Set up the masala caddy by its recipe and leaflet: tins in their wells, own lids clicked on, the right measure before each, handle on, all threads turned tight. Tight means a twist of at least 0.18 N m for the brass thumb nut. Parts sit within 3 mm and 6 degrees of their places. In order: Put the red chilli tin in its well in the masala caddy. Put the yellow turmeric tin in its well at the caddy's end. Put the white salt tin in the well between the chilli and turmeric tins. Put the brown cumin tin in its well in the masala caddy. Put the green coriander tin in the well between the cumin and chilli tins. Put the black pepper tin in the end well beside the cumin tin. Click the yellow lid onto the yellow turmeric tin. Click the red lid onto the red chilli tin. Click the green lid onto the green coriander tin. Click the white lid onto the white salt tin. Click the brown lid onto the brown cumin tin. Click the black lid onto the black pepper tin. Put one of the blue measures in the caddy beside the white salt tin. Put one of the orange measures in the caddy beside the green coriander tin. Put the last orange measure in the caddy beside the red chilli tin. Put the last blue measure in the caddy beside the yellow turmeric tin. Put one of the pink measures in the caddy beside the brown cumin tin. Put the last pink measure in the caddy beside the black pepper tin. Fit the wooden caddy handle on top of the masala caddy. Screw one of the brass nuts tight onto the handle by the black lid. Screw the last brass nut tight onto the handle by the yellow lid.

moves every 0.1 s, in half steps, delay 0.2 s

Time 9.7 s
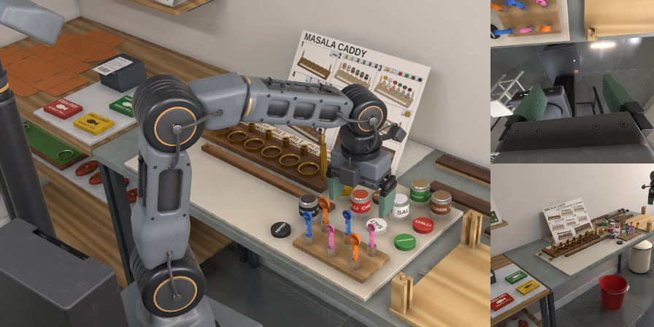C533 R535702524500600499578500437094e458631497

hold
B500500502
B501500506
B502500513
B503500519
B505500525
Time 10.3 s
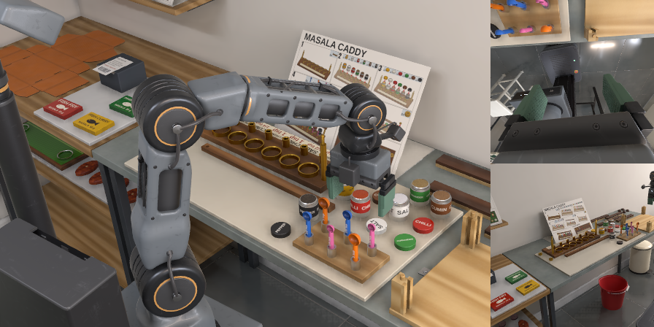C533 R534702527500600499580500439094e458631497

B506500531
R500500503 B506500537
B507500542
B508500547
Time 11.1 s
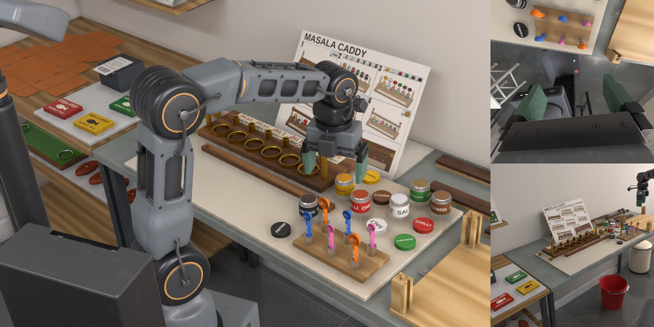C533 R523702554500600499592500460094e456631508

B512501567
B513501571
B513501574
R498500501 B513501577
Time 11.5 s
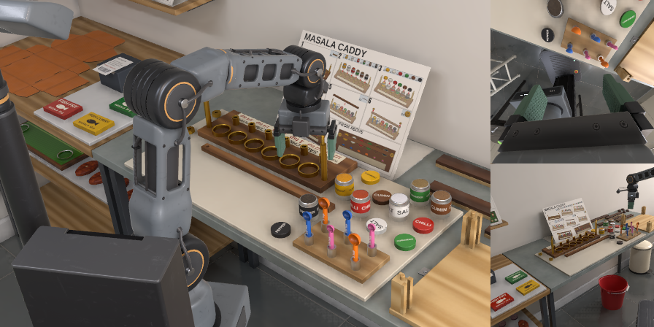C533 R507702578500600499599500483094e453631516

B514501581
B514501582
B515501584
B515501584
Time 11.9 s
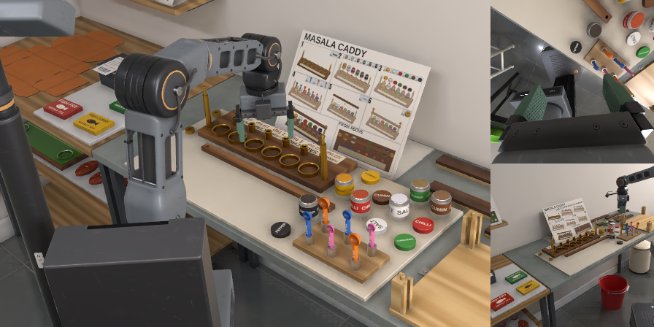C533 R484702597500600499600500508094e448631524

B515501585
B514502584
B514502583
B514502581
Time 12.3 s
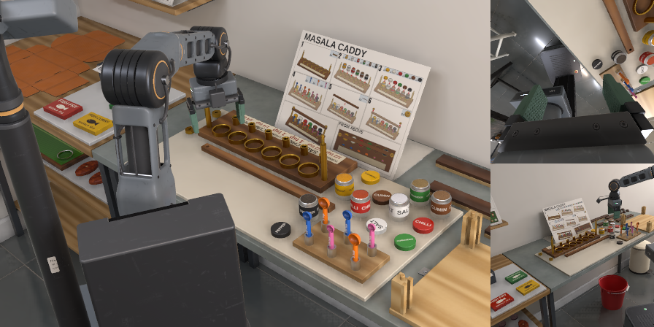C533 R455702611500600499594500534094e440631531

B514502580
B514501578
B514501575
B513501573
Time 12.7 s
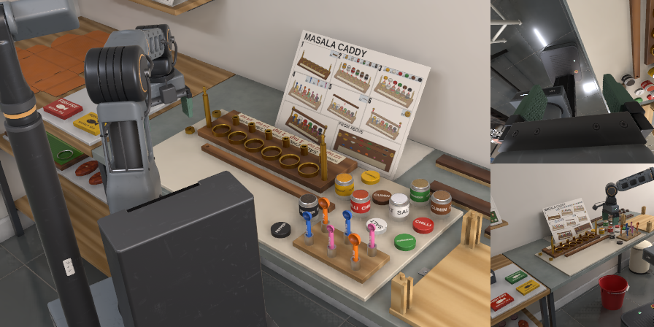C533 R430702617501600499585500553094e430631535

B512501570
B511501568
B511501562
B510501559
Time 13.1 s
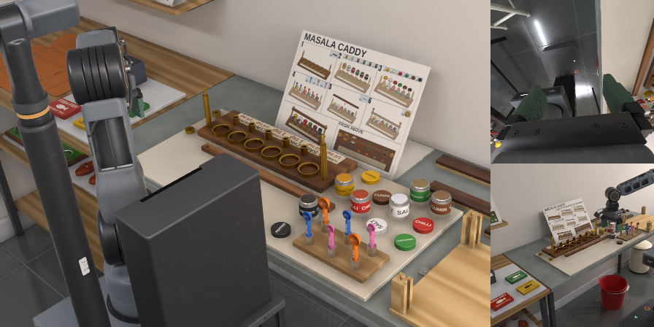C533 R400702616501600499569500572094e422631537

B509501554
B508501549
R501500501 B508501545
B507501539
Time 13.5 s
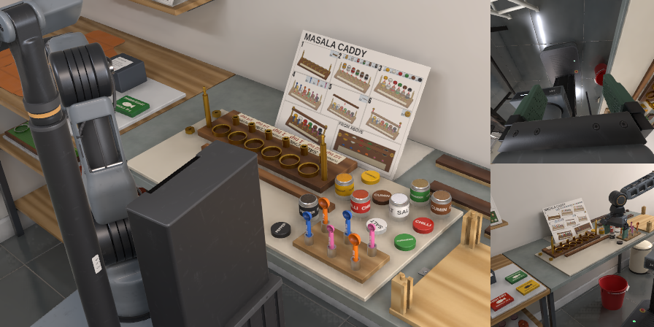C533 R381702612501600500556500583094e415631537

B506501532
B505501527
B503501522
B502501516
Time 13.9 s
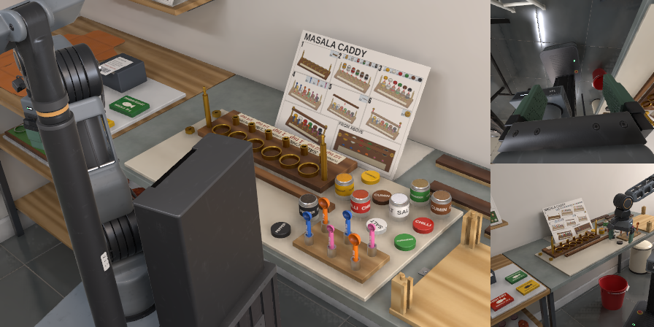C533 R370702608501600500548500588094e410631537

R503500500 B502501510
hold
B500501498
B501501492
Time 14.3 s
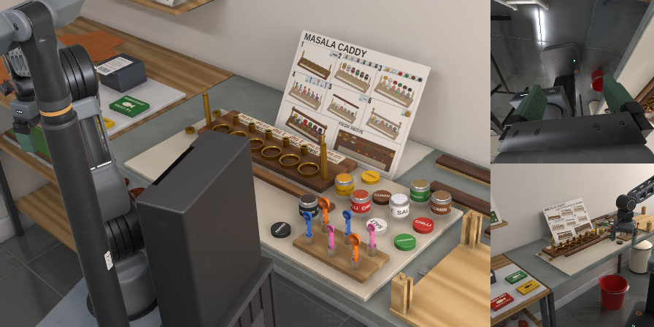C533 R367702607501600500546500589094e409631537

B503501485
B504501479
R501500502 B505501472
B506501467
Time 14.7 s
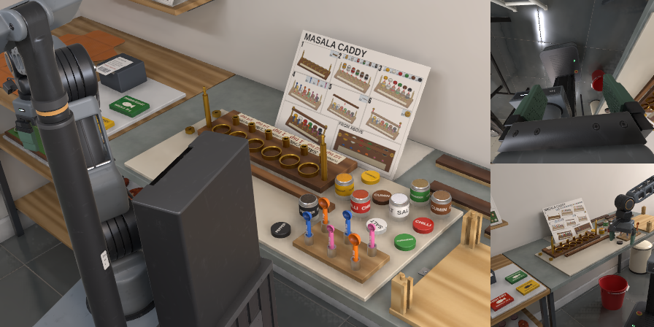C533 R370702610501600500550500586094e409631538

B508501462
R500500500 B509501456
B510500450
B511500445
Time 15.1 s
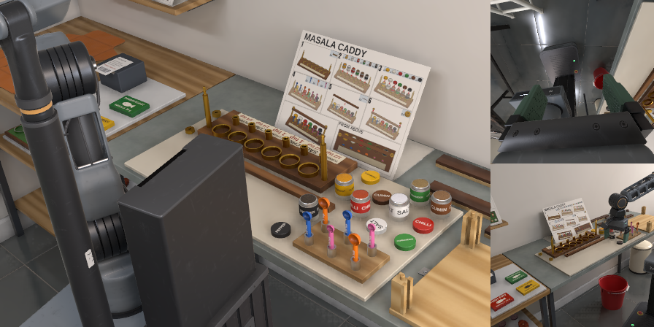C533 R377702617501600500558500581094e408631542

B511500440
R502500501 B512500435
B514500430
B515500427
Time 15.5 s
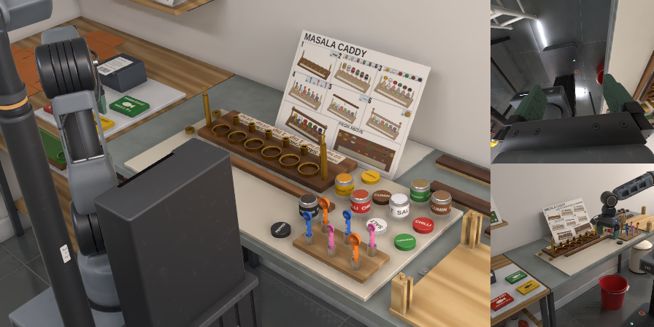C533 R391702627501600500571500570094e408631547

B515500422
B515499418
B516499416
B517499414
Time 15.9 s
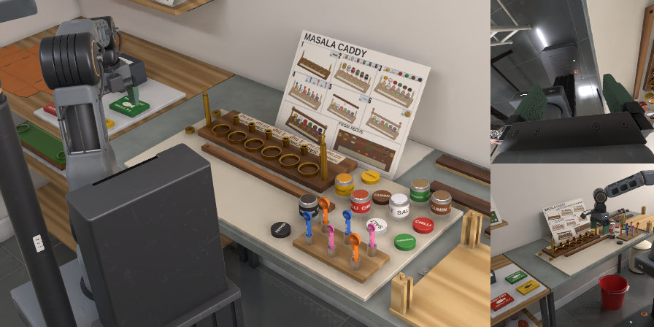C533 R412702637500600499586500551094e409631555

B517499412
B518499409
B518499408
B518499407
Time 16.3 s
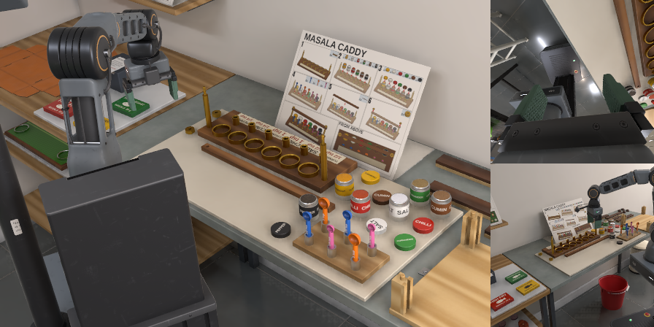C533 R432702641500600499595500531094e413631562

B518498408
B518498407
B518498410
B518498412
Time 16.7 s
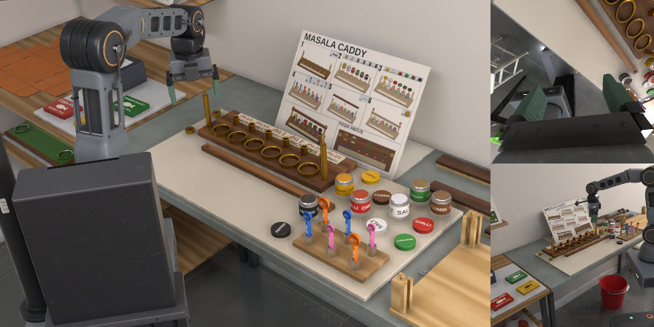C533 R461702640500600499600500502094e418631569

B517498413
B517498414
B517498418
B516499422
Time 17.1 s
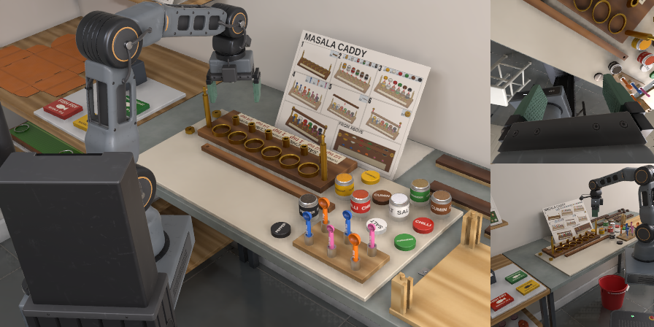C533 R484702632500600499597500477094e425631575

B515499424
B514499428
B514499432
B513499436
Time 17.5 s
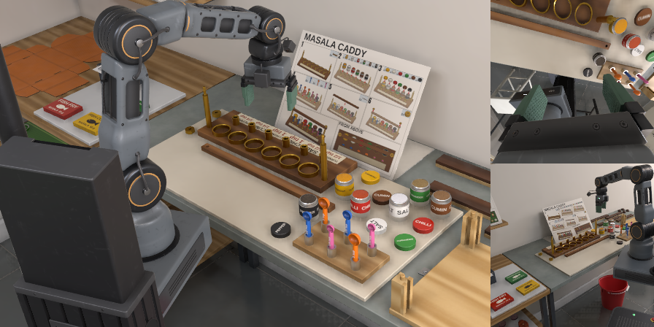C533 R502702621500600499590500456094e432631578

B512499441
B511499446
B510499451
B509499456
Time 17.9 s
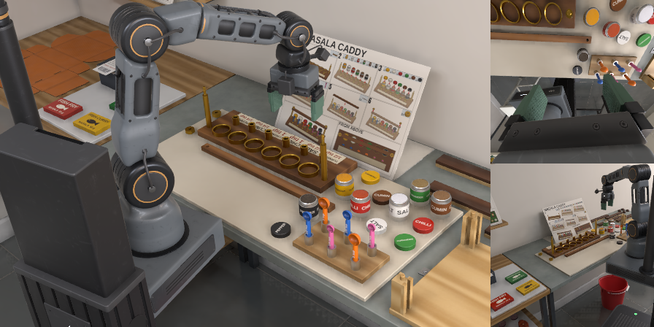C533 R513702611500600499582500443094e438631579

B508499462
R499500502 B507499468
B506499475
B504499480
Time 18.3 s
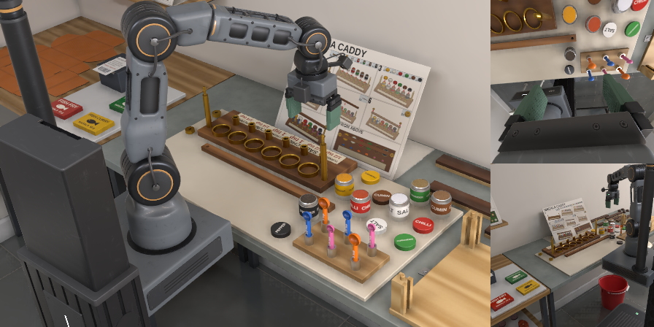C533 R521702601499600499574500433094e442631579

B503499486
B502499492
B501499497
R499500502
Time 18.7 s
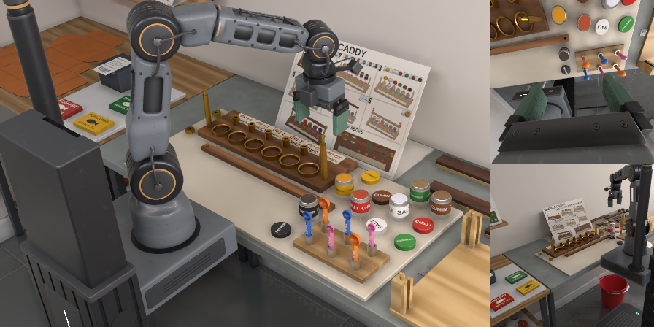C533 R523702598499600499571500430094e444631579

hold
hold
hold
R510522502500504500461 B500500500
R521546505500510500500
